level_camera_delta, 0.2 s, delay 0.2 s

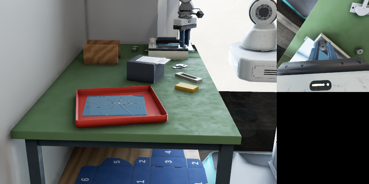R 214 332 1550, 1 100 -1, -73 0 -68, 22. Base. Camera 402, 0 34 94, 100 0 0

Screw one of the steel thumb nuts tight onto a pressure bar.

R500500500500502500515 B500500500
